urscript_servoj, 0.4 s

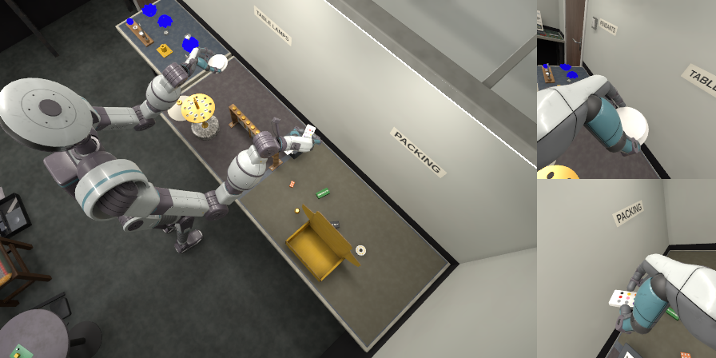R joints 38 14 11 111 -1 -83 73, 777 -421 395, 73 30 -62, 37 -93 0, 20, tips 25 28 134, 26 83 135, 9 55 83. L joints 37 13 -21 126 -17 -101 97, 698 161 404, 73 -30 -61, -38 -93 -1, 55, tips 22 -5 153, 21 -106 155, 9 -55 79. Torso joints 561. Base. Camera 207 -858 1711, 21 28 -94, 76 -65 -2
servoj([0.6616, 0.2512, 0.1908, 1.9410, -0.0176, -1.4521, 1.2823]) # right
rq_move(211) # right
set_thumb([0.025, 0.028, 0.134]) # right
set_index([0.026, 0.083, 0.135]) # right
set_middle([0.009, 0.055, 0.083]) # right
servoj([0.6527, 0.2213, -0.3583, 2.2061, -0.3029, -1.7634, 1.6973]) # left
rq_move(137) # left
set_thumb([0.022, -0.005, 0.153]) # left
set_index([0.021, -0.106, 0.155]) # left
set_middle([0.009, -0.055, 0.079]) # left
set_torso([0.561])
set_base([0.000, 0.000, 0.0000])

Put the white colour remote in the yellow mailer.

servoj([0.6608, 0.2515, 0.1921, 1.9417, -0.0161, -1.4521, 1.2818]) # right
rq_move(217) # right
set_thumb([0.024, 0.029, 0.133]) # right
set_index([0.027, 0.079, 0.134]) # right
set_middle([0.009, 0.055, 0.082]) # right
servoj([0.6530, 0.2208, -0.3596, 2.2072, -0.3044, -1.7649, 1.6973]) # left
rq_move(170) # left
set_thumb([0.022, -0.013, 0.154]) # left
set_index([0.022, -0.097, 0.155]) # left
set_base([-0.006, -0.035, -0.0142])
